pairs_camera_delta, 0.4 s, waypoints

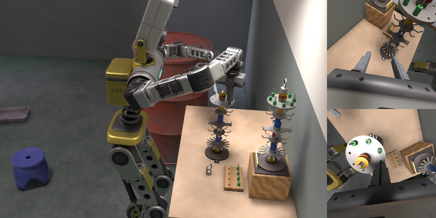R 294 -49 1766, 0 85 52, 92 20 -33, 2. L 297 -71 1980, 19 95 -25, -97 13 -23, 56. Base. Camera 1205, 1 -86 -52

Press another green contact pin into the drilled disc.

R: position x=+0 y=+6 z=+4 rotation rx=-0.1 ry=-0.4 rz=+0.5 grip=-2 | L: position x=+1 y=+0 z=+1 rotation rx=+0.0 ry=-0.1 rz=+0.1 | base forward=+0 left=+0 turn_left=+0.0
